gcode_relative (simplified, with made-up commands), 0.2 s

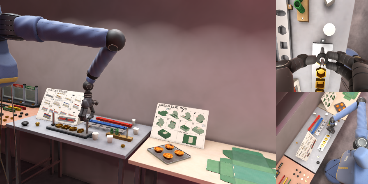R 435 -523 926, 1 -1 -100, -99 16 -2, 22, tips 0 -25 158, 15 20 160, -15 21 160. Base. Camera -900 -1172 1419, 96 20 -17, 22 -97 7

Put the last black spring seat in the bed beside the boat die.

G91 G1 X0.8 Y0.2 Z-12.0 A2.5 B-0.3 C0.0 S7.5
M100 (base) -0.1 0.0 0.0
